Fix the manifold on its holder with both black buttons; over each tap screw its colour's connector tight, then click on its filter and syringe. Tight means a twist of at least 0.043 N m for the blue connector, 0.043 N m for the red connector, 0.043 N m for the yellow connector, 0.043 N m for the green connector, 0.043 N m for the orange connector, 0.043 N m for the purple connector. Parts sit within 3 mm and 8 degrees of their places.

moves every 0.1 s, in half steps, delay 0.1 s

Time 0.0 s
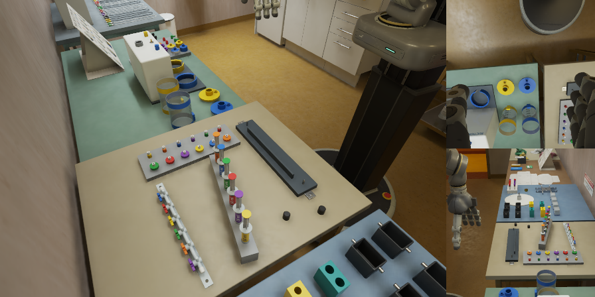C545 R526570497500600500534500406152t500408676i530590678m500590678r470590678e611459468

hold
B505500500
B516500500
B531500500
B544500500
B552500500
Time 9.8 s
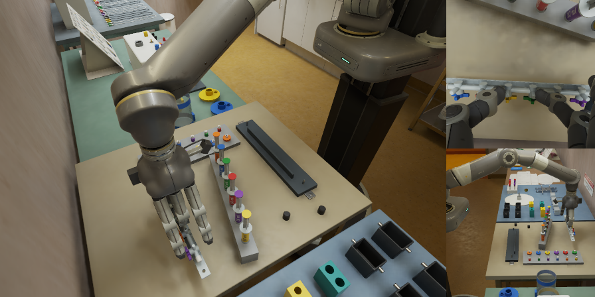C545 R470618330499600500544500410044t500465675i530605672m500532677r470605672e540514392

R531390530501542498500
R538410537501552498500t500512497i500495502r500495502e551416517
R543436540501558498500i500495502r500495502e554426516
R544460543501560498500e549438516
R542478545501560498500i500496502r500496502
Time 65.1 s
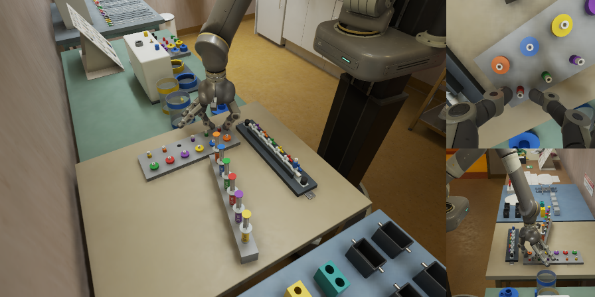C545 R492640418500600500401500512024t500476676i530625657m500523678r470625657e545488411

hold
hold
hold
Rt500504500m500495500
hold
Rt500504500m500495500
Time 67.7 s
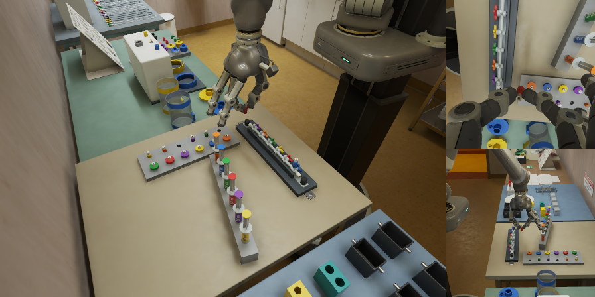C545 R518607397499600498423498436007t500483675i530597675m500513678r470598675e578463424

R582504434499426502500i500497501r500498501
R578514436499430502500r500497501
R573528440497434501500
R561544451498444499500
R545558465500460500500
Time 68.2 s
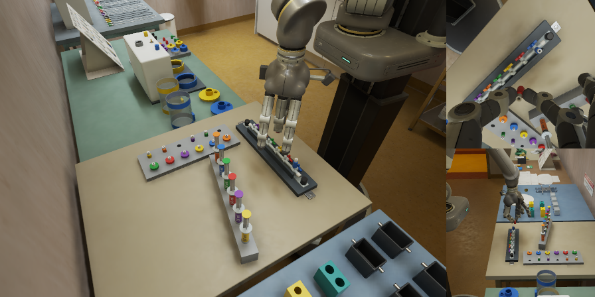C545 R537612382499600496474496404007t500483675i530594676m500513678r470594676e582462423

R526562479497476501500
R514556490497490501500
R504544498498498499500
R500532500
R498518499
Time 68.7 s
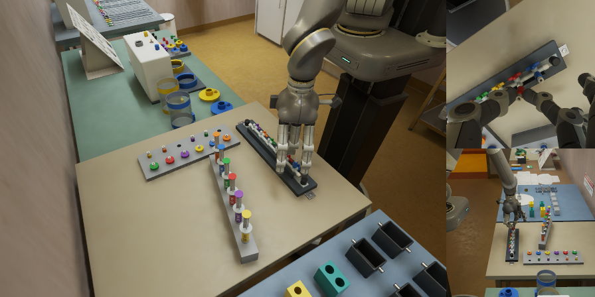C545 R543627377500600496490496401007t500483675i530594676m500513678r470594676e575470411

R500506500
hold
hold
R499500502502500501500
R500502500509500501500
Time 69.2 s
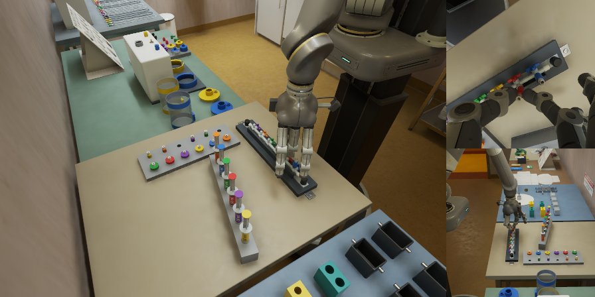C545 R542628377500600496490496401007t500483675i530594676m500513678r470594676e574470411

R501502498512500500500
R499502497513500502500
R498502499513500502500
R500502500512500500500
R500504500509500501500
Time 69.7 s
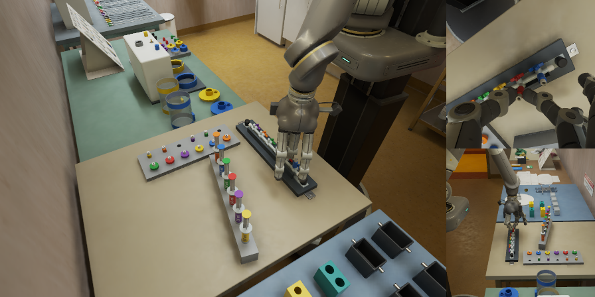C545 R542629377499600508489508401007t500483675i530594676m500513678r470594676e579473403

R499506502
R500506500
R500508500
Rm500491497
R500498500m500490497
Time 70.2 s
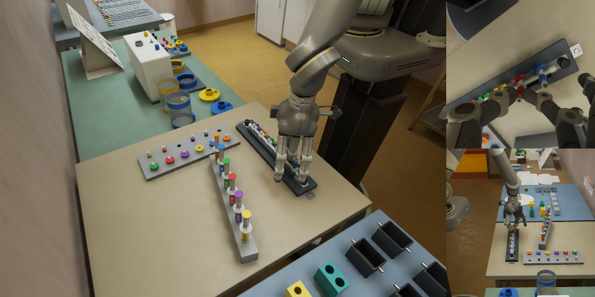C545 R542630377499600510490510401006t500483675i530594676m500513678r470594676e579474401

hold
Rm500489496
hold
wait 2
R496502502500528500500t500508497i500501500m500487495r500501500
R496502502498558499500t500510496m500484493
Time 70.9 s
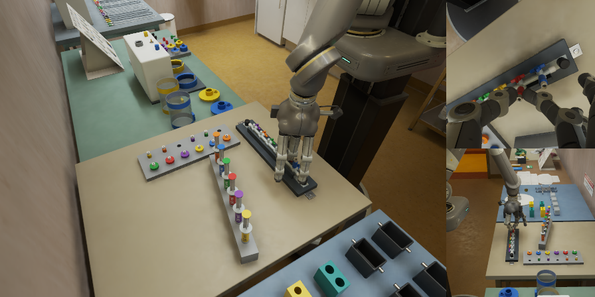C545 R543629377499600510490510401006t500483675i530594676m500513678r470594676e579474402

R496502502497580501500
R495502504497596501500i500499500
R495502504497602501500
R495502504496602502500
R496502507498602503500e522504485
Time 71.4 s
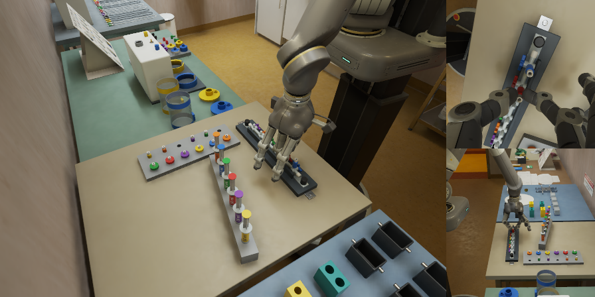C545 R542630377505600505417507444005t500484675i530594676m500513678r470595676e581475399

R497502508498604503500e528506483
R498502506499604504500e529506485
R500502507499602504500
R500502507499602504500
R501502506502602504500e545514472
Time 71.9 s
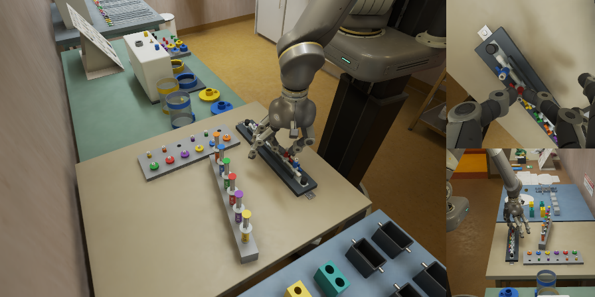C545 R541630377503600499408503538005t500484675i530594676m500513678r470595676e589477395

R503502507502602504500
R504502505502604504500
R504502505502604501500
R505502503500602500500e550532464
R506502502500602500500
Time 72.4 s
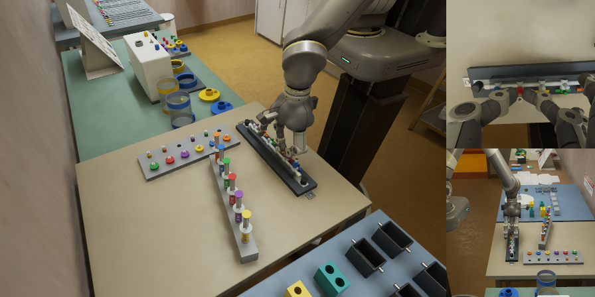C545 R541630378500600499482501598005t500484675i530594676m500513678r470595676e603483386

R504502501500596500500
R503502499500558500500
R503502499501520498500
hold
hold
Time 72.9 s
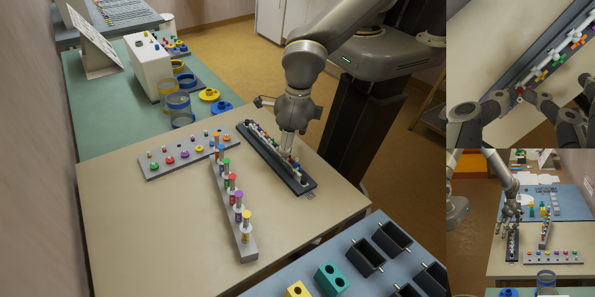C545 R542630378500600499537501593005t500484675i530594676m500513678r470595676e609488382

R504500498500498500500t500507498m500487495
R504498498500492500500t500502499m500496498
R503492499500470500500t500499500m500501500
R503486499500444500500t500498500m500502500
R500488500500420500500t500497500m500503500
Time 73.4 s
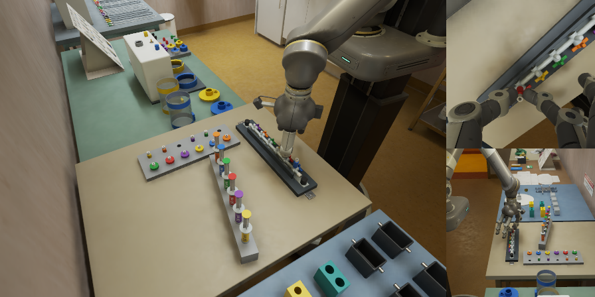C545 R542629378500600500521501598008t500483675i530594676m500514678r470595676e607485385

R499492502500406500500
R498496499500400500500
R500498500500398500500i500507497m500502500r500507497
R500500500500400500500i500516491r500517491
R500500500500400500500t500499501i500517491r500519489
